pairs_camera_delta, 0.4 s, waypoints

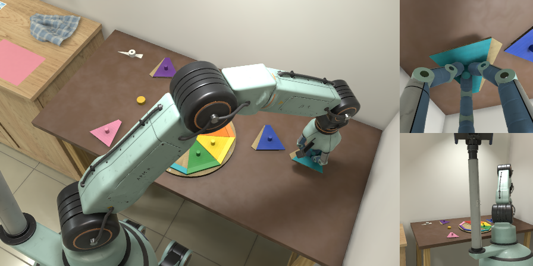R 318 58 1067, 3 51 86, -23 -83 51, 8, tips 0 -13 146, 9 6 146, -11 6 146. Base. Camera 1025, 0 -54 -84

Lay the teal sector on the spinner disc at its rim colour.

position x=-152 y=-14 z=+9 rotation rx=+1.8 ry=-0.2 rz=-1.5 grip=-8 thumb thumb_x=+0 thumb_y=+6 thumb_z=-3 index index_x=-9 index_y=-6 index_z=-5 middle middle_x=+9 middle_y=-5 middle_z=-4 | base forward=+0 left=+0 turn_left=+0.0
